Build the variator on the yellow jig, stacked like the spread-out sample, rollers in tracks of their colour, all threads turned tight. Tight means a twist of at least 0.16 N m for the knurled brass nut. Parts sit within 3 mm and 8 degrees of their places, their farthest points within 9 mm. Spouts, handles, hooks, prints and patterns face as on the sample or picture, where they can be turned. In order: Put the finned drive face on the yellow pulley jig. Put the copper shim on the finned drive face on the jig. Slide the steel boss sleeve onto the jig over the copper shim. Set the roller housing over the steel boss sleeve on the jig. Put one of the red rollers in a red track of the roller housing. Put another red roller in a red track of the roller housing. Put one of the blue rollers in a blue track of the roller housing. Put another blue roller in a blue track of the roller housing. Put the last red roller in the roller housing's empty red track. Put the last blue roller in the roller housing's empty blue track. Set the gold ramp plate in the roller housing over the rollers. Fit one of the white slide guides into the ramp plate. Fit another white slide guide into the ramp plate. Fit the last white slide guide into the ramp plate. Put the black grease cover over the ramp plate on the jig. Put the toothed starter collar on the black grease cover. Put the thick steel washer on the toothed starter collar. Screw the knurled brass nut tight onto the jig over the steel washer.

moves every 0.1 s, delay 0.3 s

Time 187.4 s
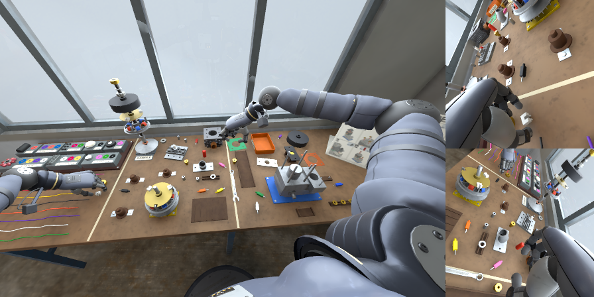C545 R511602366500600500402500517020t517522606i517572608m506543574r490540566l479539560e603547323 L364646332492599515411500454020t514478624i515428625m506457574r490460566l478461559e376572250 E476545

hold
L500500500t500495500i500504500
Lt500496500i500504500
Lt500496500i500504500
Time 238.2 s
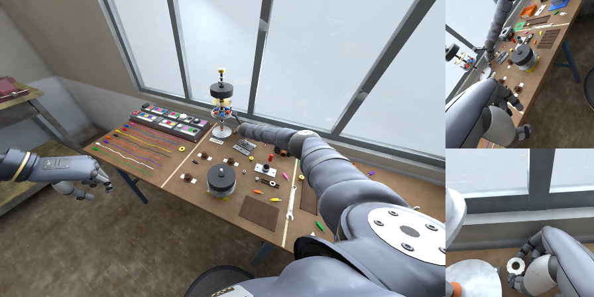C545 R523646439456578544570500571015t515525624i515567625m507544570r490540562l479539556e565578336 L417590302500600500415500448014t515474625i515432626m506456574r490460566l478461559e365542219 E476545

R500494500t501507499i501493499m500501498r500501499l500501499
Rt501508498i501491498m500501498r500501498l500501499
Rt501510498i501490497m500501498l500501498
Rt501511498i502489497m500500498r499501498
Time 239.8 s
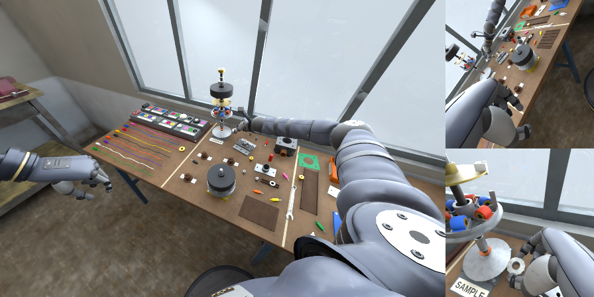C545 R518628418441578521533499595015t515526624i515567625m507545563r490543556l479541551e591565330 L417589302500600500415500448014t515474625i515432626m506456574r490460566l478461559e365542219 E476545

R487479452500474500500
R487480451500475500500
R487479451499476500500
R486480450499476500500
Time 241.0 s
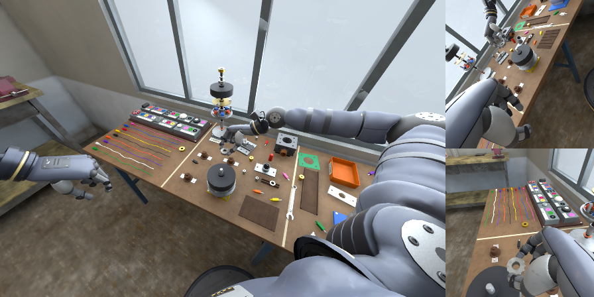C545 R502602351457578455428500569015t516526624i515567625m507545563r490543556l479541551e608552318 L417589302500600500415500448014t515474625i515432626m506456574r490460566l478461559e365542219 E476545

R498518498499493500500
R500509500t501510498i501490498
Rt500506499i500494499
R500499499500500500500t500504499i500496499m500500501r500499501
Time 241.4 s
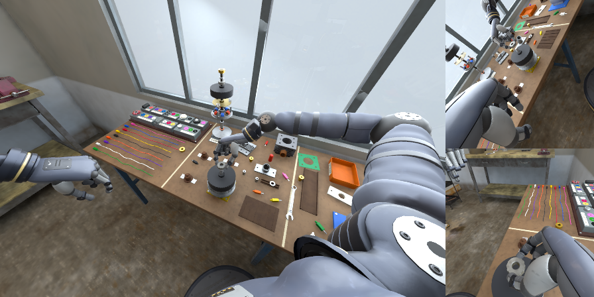C545 R499610341472578445411500546015t516526624i515567625m507545563r490543556l479541551e603556322 L417590301500600500415500448014t515474625i515432626m506456574r490460566l478461559e365542218 E476545

R500500500i501495499m500500502r500499502l500500501
hold
R500500500500500501500m500500502l500500501
R500502500500501502500
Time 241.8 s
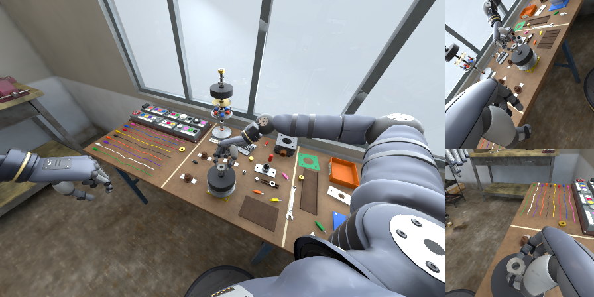C545 R499611342472578444411500545016t516525624i515568625m507545563r490543556l478541551e603556323 L417590302500600500415500448014t515474625i515432626m506456574r490460566l478461559e365542219 E476545

R501506501500502503500
R501509501500505502500
R501511500500509501500
R501512499500511501500
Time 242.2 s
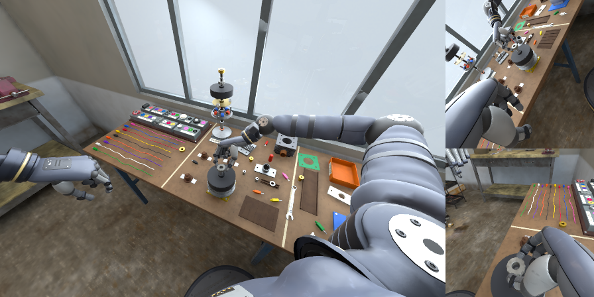C545 R499612342470578444411499546016t516525624i515567625m507545566r490542558l478541553e604557322 L417590302500600500415500448014t515474625i515432626m506456574r490460566l478461559e365542219 E476545

R501512499501511500500
R501511499500509500500
R501507499500506500500
R501504500
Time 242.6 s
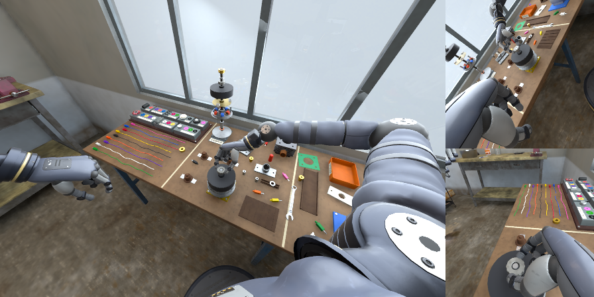C545 R499617342462577449418497557016t516525624i515567625m507545566r490542558l478541553e606558320 L417590302500600500415500448014t515474625i515432626m506456574r490460566l478461559e365542219 E476545

R500501500500501500500
hold
hold
Rt500504499i500496499r500500501
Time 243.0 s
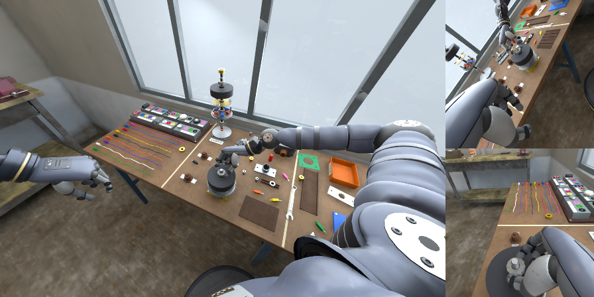C545 R499620342458577452422497563016t516525624i515567625m507545566r490542558l478541553e607558319 L417590302500600500415500448014t515474625i515432626m506456574r490460566l478461559e365542219 E476545

Rt500501500i500499500r500500501
Rt500499500i500501500r500500499
Rt500498500i500502500r500500499
Rt500496500i500503500
Rt500495500i500504500
Ri500505500m500499504r500498503l501498502
Rt499498500i500504500m500499505r500497504l500499504
Rt499499500m500500506r500499506
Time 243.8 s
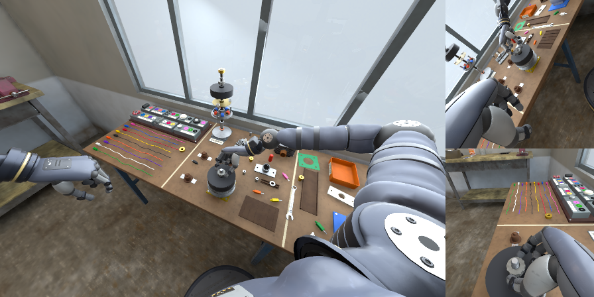C545 R499620342458577452422497563022t516521624i515571625m507545566r490542558l478541553e607558319 L417590302500600500415500448014t515474625i515432626m506456574r490460566l478461559e365542219 E476545

Rm499500504l500500503
R500499500m499500503r500501503
R500494500r500500502l500500502
R500489500m500500501
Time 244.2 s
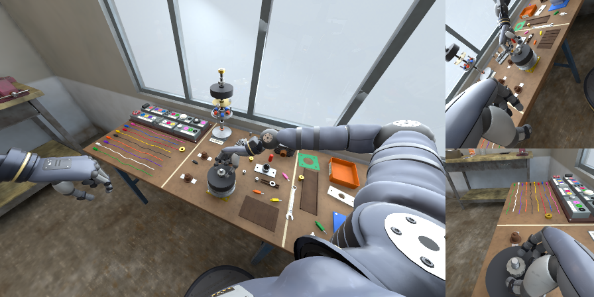C545 R499620342458577452422497563026t516519624i515575625m506544572r490540564l478540557e607558319 L417590302500600500415500448014t515474625i515432626m506456574r490460566l478461559e365542219 E476545

R500487500
R500488500l501499501
R500493500e501494500
hold
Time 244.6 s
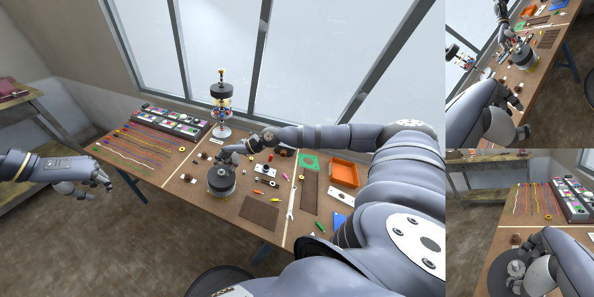C545 R499616342458577452422497563026t515519624i515575626m506543574r490540566l478540559e608557318 L417590302500600500415500448014t515474625i515432626m506456574r490460566l478461559e365542219 E476545

hold
R500500499
hold
Rt500496501i500505501
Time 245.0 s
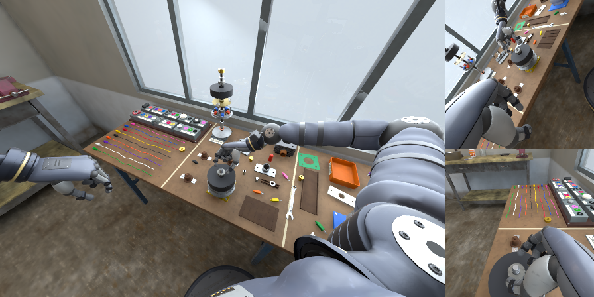C545 R499614342458577452422497563026t515519624i515575626m506543574r490540566l479539559e608555318 L417590302500600500415500448014t515474625i515432626m506456574r490460566l478461559e365542219 E476545

Rt499487502i499514502
Rt500477501i500522500
Rt500475498i500523497
Rt500483497
hold
Rt500497499
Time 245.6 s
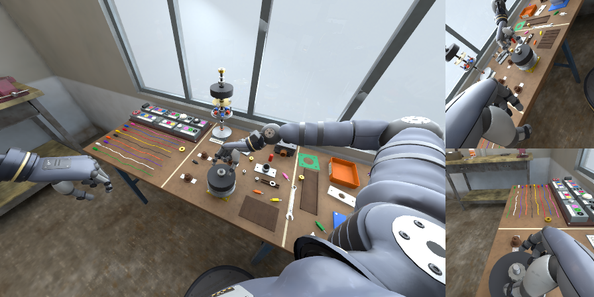C545 R499614342458577452422497563054t515500626i515595627m506544574r490540566l479539559e608555318 L417590302500600500415500448014t515474625i515432626m506456574r490460566l478461559e365542219 E476545

hold
R500499500t500503501i500492502
R500496500t500512501i500484500
R500492500t500515501i500485498
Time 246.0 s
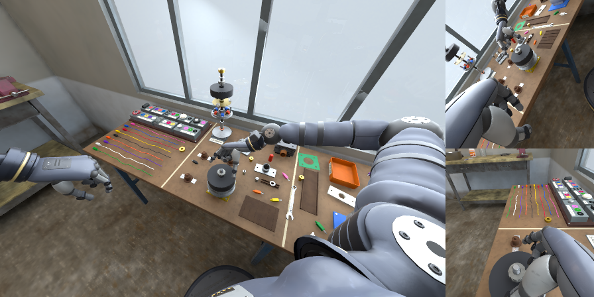C545 R499614342458577452422497563071t515488623i515605624m506544574r490540566l479539559e608555318 L417590302500600500415500448014t515474625i515432626m506456574r490460566l478461559e365542219 E476545

R500487500t500512498i500489491
R500484500t500509493i501488483
R500487500t501511486i502490486
R500494500t501510485i502490492
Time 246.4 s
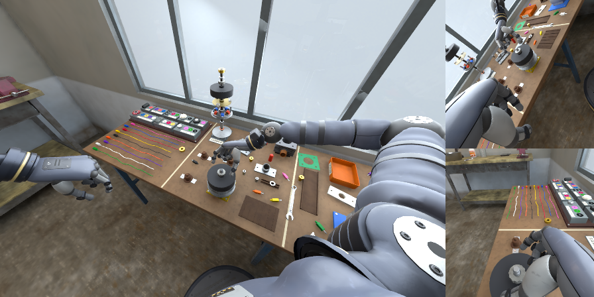C545 R499612342458577452422497563049t515501624i515588623m506544574r490540566l479539559e608555318 L417590302500600500415500448014t515474625i515432626m506456574r490460566l478461559e365542219 E476545

R500498500t501511489i500497498
Rt500504495i500497500
Rt500503498
Ri500499500
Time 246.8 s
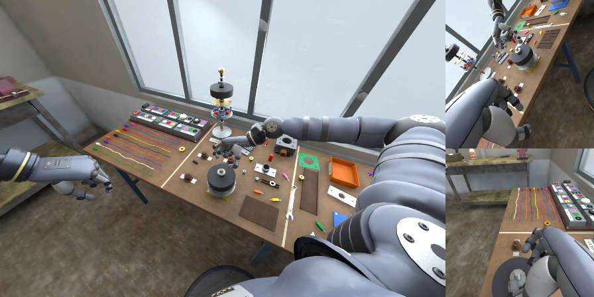C545 R499607342458577452422497563027t516517608i517573607m506544574r490540566l479539559e609553317 L417590302500600500415500448014t515474625i515432626m506456574r490460566l478461559e365542219 E476545

Rt500502500i500499500 B500500499
Rt500501500i500498499 B500500492
Rt500504500i501495499m500500498r500500498l500500498 B500500477
Rt500501500i500499500m500500501r499500500l500500501 B500500460
R502500501i500502501m500500501r500500501l500500501 L502500501 B500500447
